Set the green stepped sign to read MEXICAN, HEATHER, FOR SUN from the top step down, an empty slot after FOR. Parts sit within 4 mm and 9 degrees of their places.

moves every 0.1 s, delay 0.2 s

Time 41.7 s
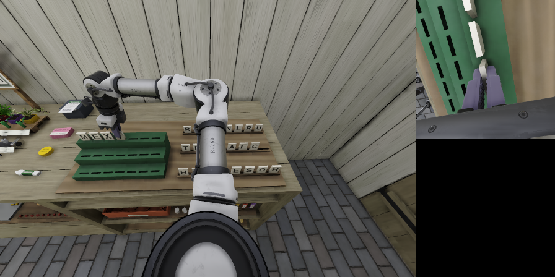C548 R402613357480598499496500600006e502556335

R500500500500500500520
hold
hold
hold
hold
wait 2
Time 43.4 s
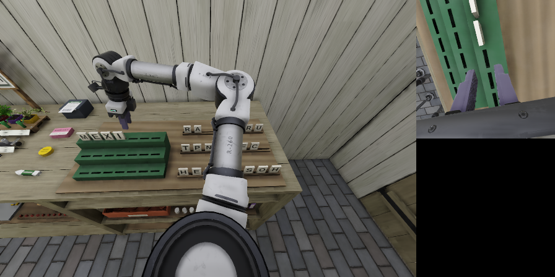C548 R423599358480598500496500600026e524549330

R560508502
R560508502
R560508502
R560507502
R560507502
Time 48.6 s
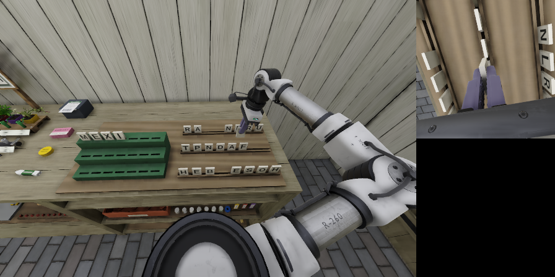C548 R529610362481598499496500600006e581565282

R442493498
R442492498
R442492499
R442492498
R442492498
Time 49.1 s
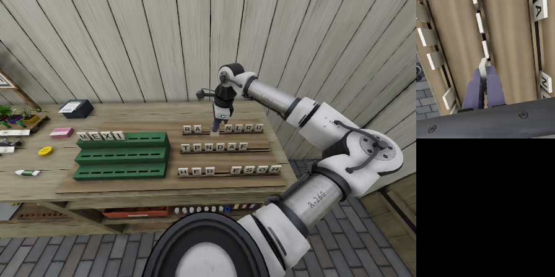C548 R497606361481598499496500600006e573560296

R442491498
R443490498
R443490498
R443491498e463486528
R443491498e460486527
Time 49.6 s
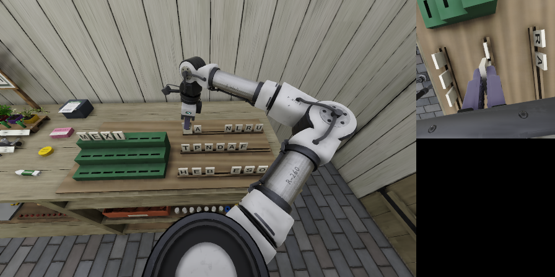C548 R471602360481598499496500600006e558554311

R443491498
R442492498
R442494499
R442497499
R443501498
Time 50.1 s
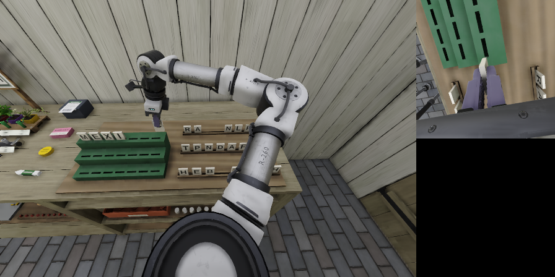C548 R442598359481598499496500600006e537549324

R445508498
R451515498
R466521499
R482521499
R494513500
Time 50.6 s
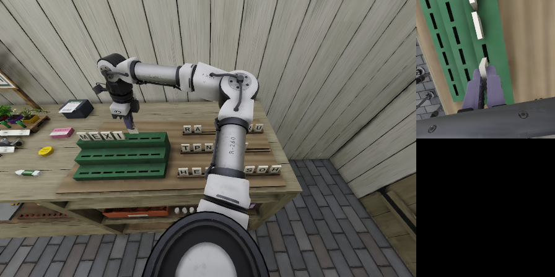C548 R416603358481598499496500600006e515550332

R498505500
hold
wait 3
R501505500
R501510500
R500513500
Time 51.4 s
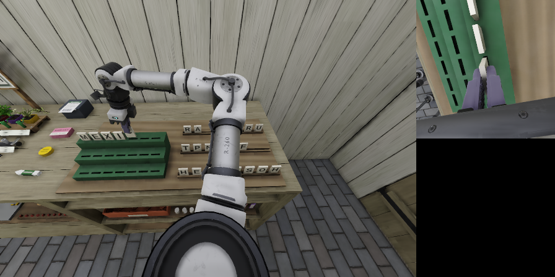C548 R415606358480598499496500600006e514552333

R500511500
R500511500
R500511500
R500508500
hold
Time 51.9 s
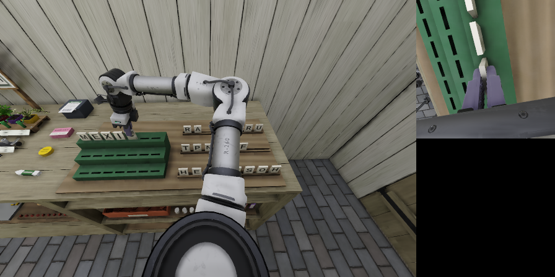C548 R415613358480598499496500600006e514555334

hold
R500501500500500500520
hold
hold
hold
hold
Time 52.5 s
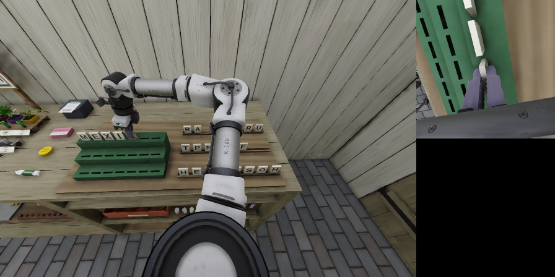C548 R415613358480598500496500600014e514555334

hold
hold
hold
R500487500
R503474501
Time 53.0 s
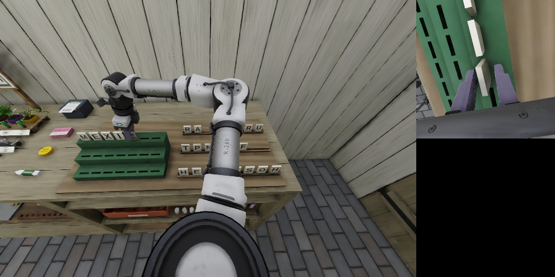C548 R415613358480598499496500600026e514555334

R517465501
R534468501
R548479502
R555492502
R558503502
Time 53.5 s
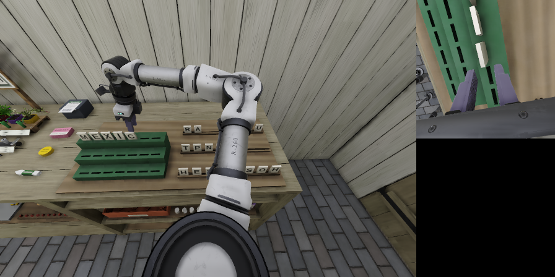C548 R426600358480598500496499600026e524549329

R559507502
R558509502
R558510502
R558510502
R558510502
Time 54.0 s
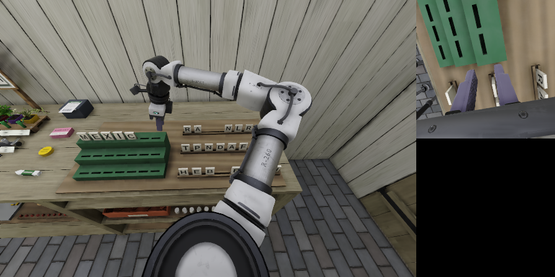C548 R459603360480598500496499600026e548552319

R557510502
R557510502
R558511502
R558511502
R557513502
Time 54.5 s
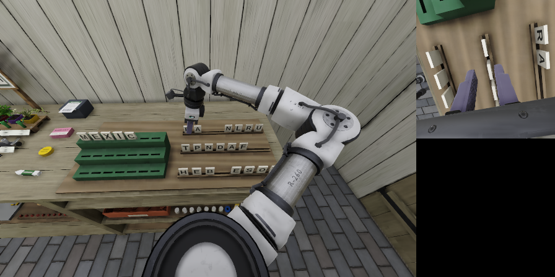C548 R485608361480598500496499600026e567558303

R557513502
R557516502
R555518502
R551524501
R546527501
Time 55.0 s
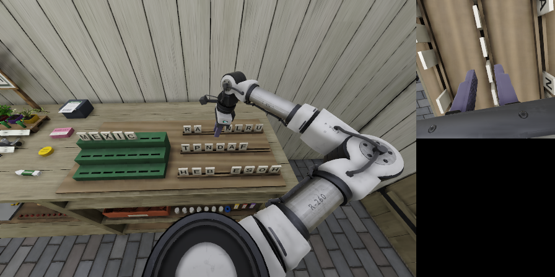C548 R516617362480598500496500600026e578565288

R532527500
R517522501
R505514500
R502505500
hold
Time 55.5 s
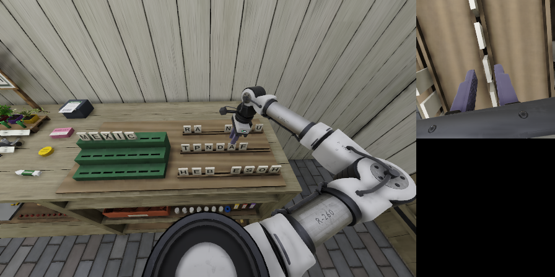C548 R527627362480598499496500600026e582572282

hold
hold
R499512501
R499523500
R499526500
R500519500
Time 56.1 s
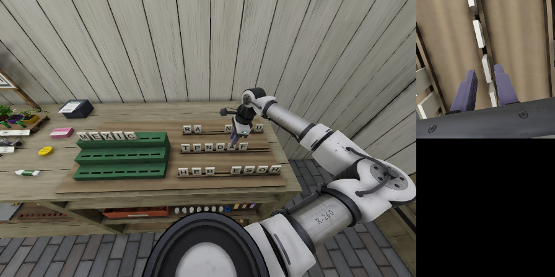C548 R528631362481598499496500600026e582574282

R500511500
hold
hold
R500500500500500500474
hold
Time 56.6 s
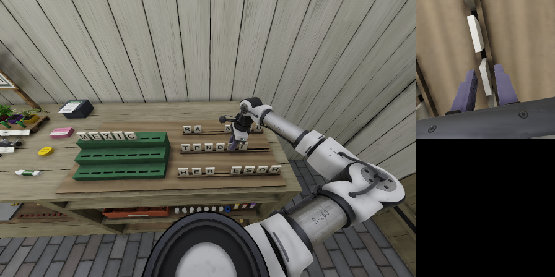C548 R528637362481598499496500600026e582577282

hold
hold
hold
hold
hold
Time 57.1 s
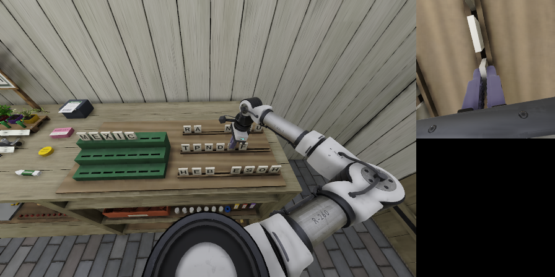C548 R528637362481598499496500600006e582577282

hold
R500488500
R500475500
R497459500
R491453500
R477454500
R463463499
R452473499
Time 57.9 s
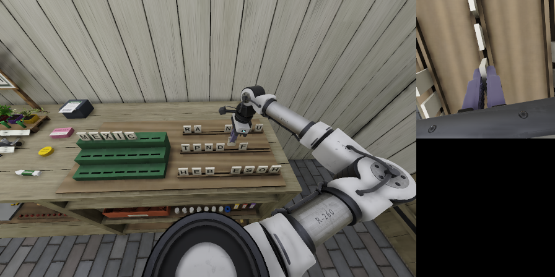C548 R525620362481598500497500600006e581567284

R448481499
R446486498
R445488498
R444488498
R444489498
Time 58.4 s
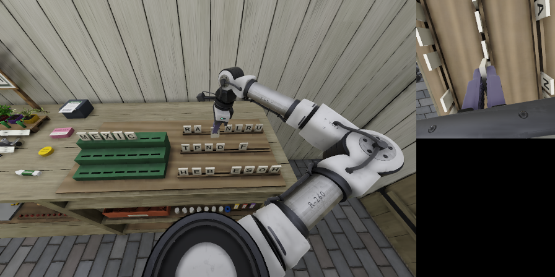C548 R501609361481598499496500600006e572560297

R445488498
R445488498
R446488499
R445489498
R445489498
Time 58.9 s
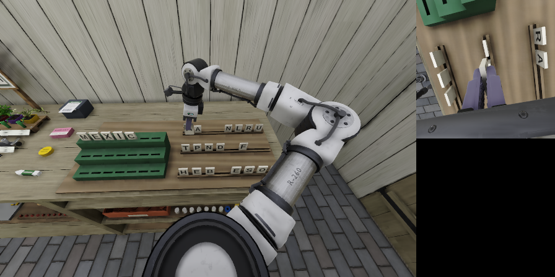C548 R472603360481598499496500600006e558553312

R444490498
R444494499
R445498498
R448506498
R453514498
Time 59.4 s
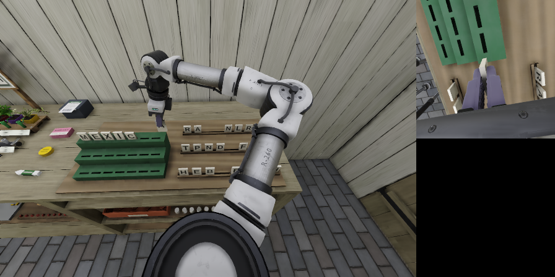C548 R444598359480598499496500600006e537549324

R467519499
R482519500e485503506
R494512500e495502502
R499505500500500500500
hold
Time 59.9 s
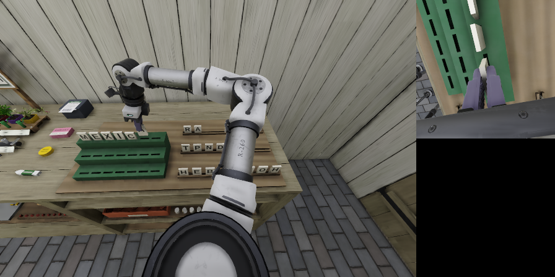C548 R427606358480598499496500600006e525550330

hold
R500505500
R500509500
R500512500
R500511500
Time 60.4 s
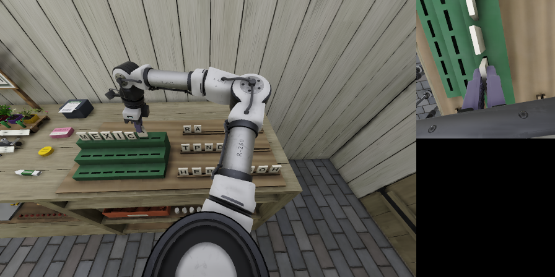C548 R427607358480598499496500600006e525551330

R500511500
R500511500
hold
R500503500
hold
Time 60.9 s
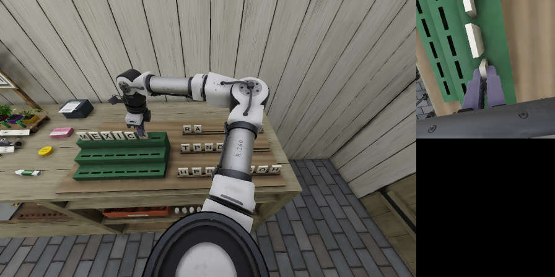C548 R427613359480598499496500600006e525554331

hold
R500500500500500500520
hold
hold
hold
hold
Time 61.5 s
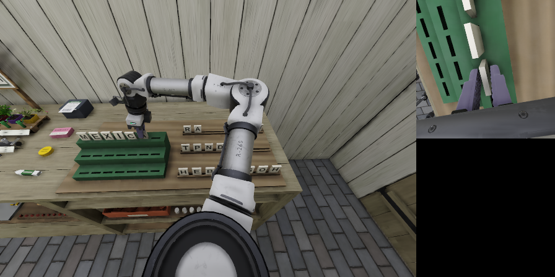C548 R427613359480598499496500600026e525554331

hold
hold
hold
R500489500
R502477501
R513467505
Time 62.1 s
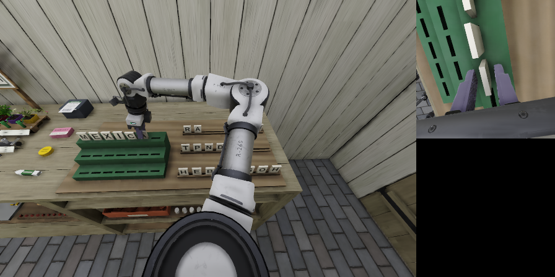C548 R427610359480598499496500600026e525553330

R528467510
R541477516
R548491518
R552502519
R552507518
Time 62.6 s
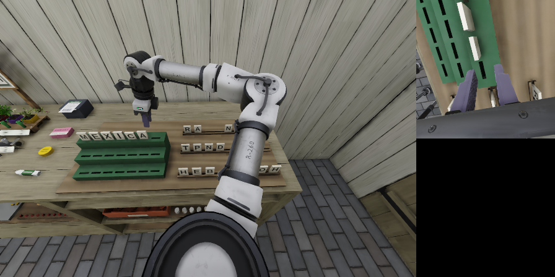C548 R442599364480598500496500600026e535549325

R552509518
R552510518
R552510519
R552511519
R552511519
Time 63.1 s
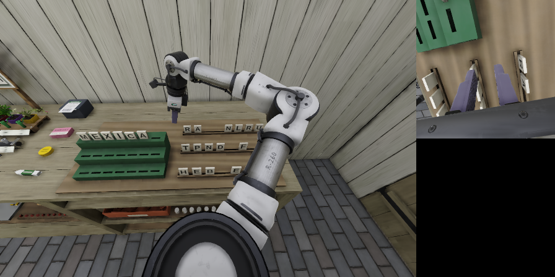C548 R468604373480598499496500600026e551554318

R551511518
R551511519
R551512519
R552513519
R551514518
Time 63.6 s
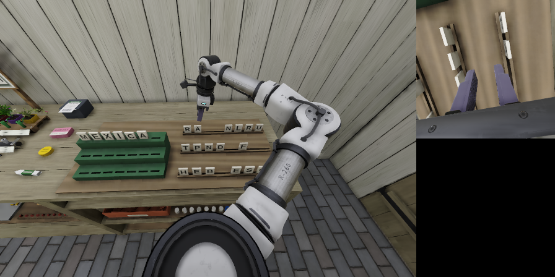C548 R496610384480598499496500600026e560560311

R550516518
R549519517
R545524516
R539527514
R527526510
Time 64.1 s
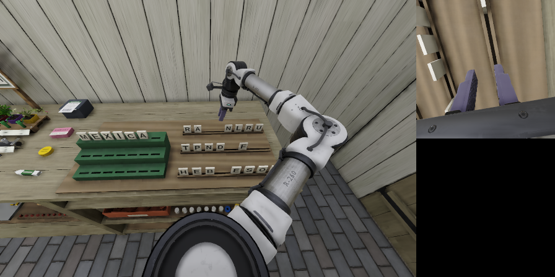C548 R519618392480598499496500600026e565567308

R515521505
R505512502
R501505501
hold
hold
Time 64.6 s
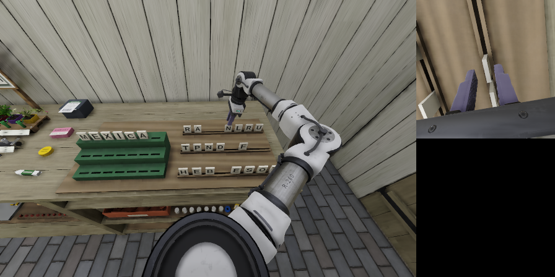C548 R526627394480598499496500600026e566571308

hold
R500512499
R500523499
R500527499
R500520500
R500511500
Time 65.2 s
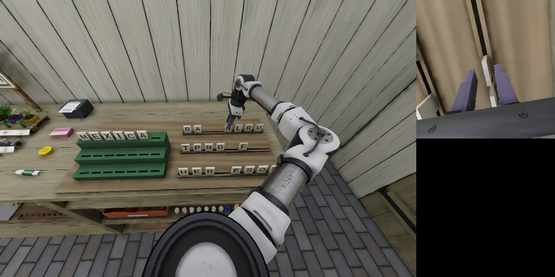C548 R526633394481598499496500600026e566575308

hold
hold
R500500500500500500474
hold
hold
hold
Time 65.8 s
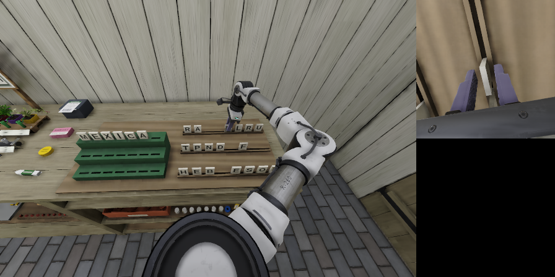C548 R526637394481598499496500600026e566576308

hold
hold
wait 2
R500488500
R498475499
R491462496
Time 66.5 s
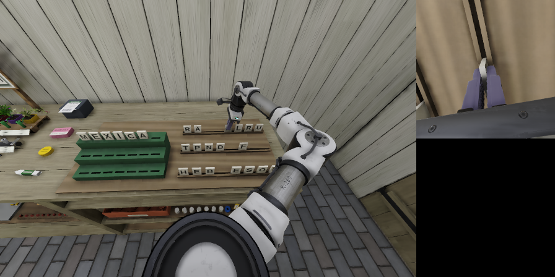C548 R526634394481598499496500600006e566576308

R481458492
R467461487
R458469483
R452476481
R451480480
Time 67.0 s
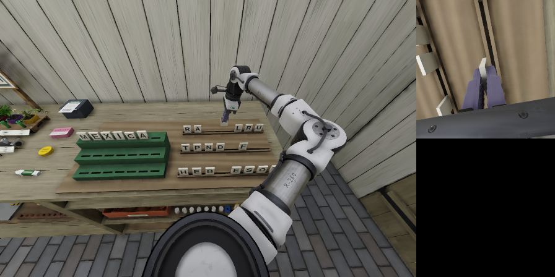C548 R514617389481598499496500600006e565566308

R450482480500500501500
R450483479
R449484479
R449485479
R449486480
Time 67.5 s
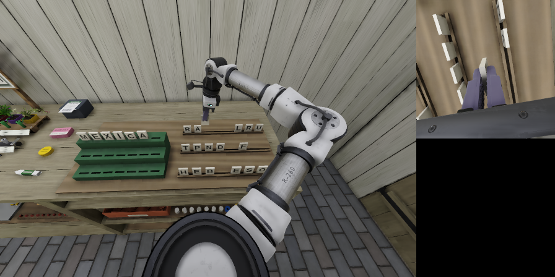C548 R490608379481598500497500600006e560559311

R449486480
R449486479e477484513
R449487479
R449489479
R449493479
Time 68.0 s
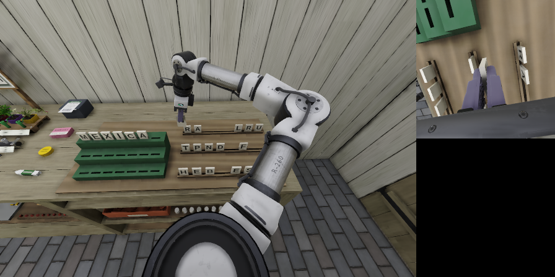C548 R461600368481598500496500600006e550552317

R451502480
R456511482
R470517487
R484518493
R495512498
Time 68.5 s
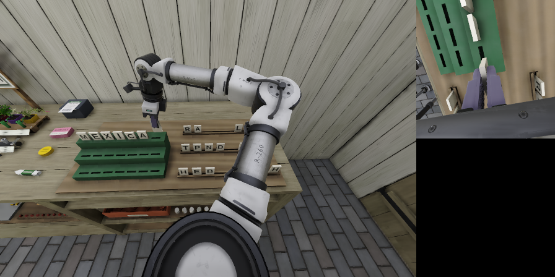C548 R441604359481598500496500600006e537550325

R498505499
hold
hold
hold
R501505501
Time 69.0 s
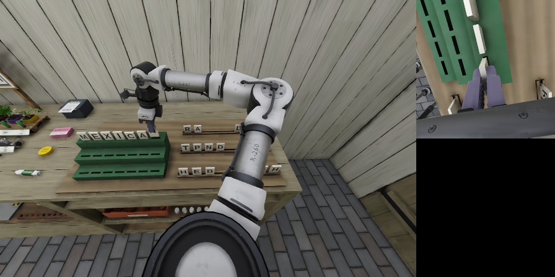C548 R440606359480598500496500600006e536551325

R500509501
R500512500
R500512500
R500512500
R500511500
R500507500
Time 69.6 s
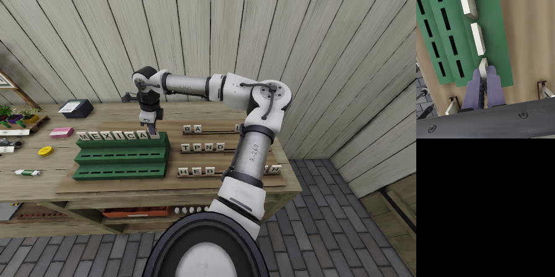C548 R440611359480598500496500600006e536553326

hold
hold
hold
R500500500500500500520
hold
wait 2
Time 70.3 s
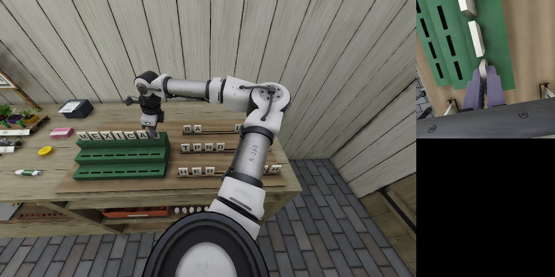C548 R440613359480598500496500600006e536554326

hold
hold
hold
hold
hold
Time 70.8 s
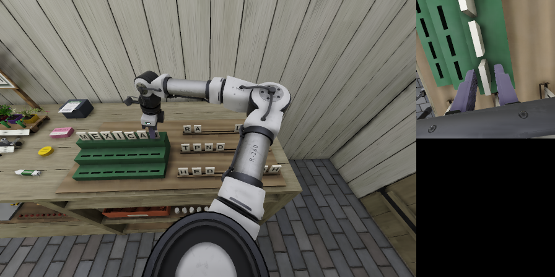C548 R440613359480598500496500600026e536554326

R500489500
R502478499
R511470490
R522472479
R531486470
R536503465
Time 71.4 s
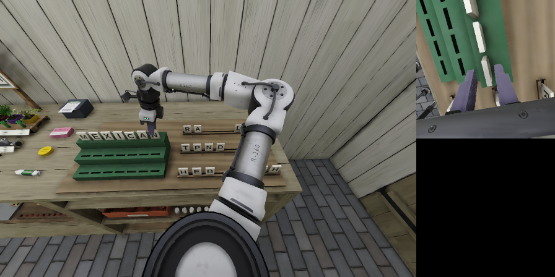C548 R442604356480598500496499600026e541549322

R537517464
R536523464
R535527466
R533530468
R529534471
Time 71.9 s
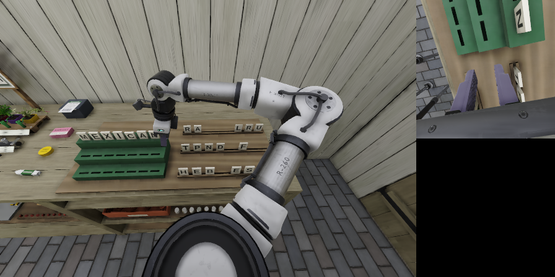C548 R460609339480598500496499600026e560552309

R525535475
R516530484499500500500
R508523492
R503513497
hold
